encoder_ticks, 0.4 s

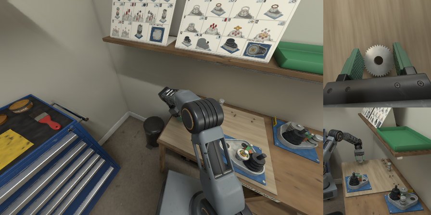R joints -34 42 81 -30 91 -36, 482 174 865, -13 -69 -71, -98 20 -1, 56. Torso joints 379. Base. Camera 18 189 1408, 67 19 -72, 28 -96 0
1660,2526,2968,1710,3089,1643,56,379,0,0,2048

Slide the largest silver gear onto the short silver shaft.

1721,2337,3207,1675,3021,1626,47,379,0,0,2048
